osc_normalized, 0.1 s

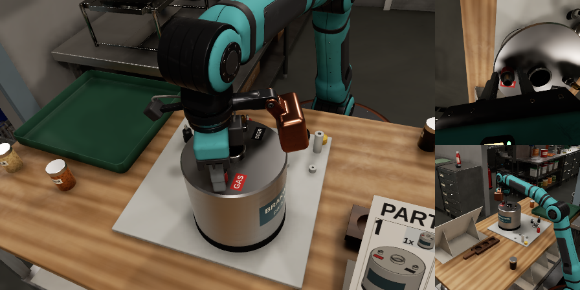R 833 47 221, 0 0 -100, -82 -57 0, 38. Base. Camera 1112 295 652, -54 -47 -70, -57 82 -11

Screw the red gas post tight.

[0.000, 0.000, 0.000, 0.000, 0.000, 0.000, 0.99, 0.000, 0.000, 0.000]
